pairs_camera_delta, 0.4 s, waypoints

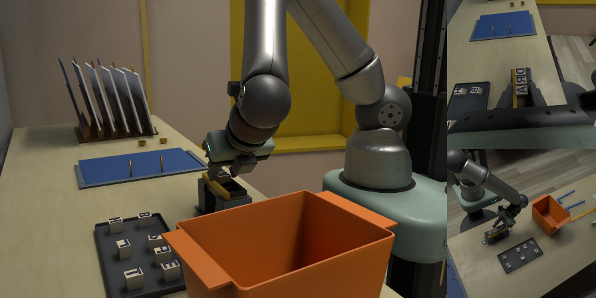R 0 43 779, -27 50 82, 92 -12 37, 35. Camera 360, -2 -96 -28

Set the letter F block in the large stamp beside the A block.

position x=+0 y=-12 z=-3 rotation rx=-0.1 ry=+0.0 rz=+0.1
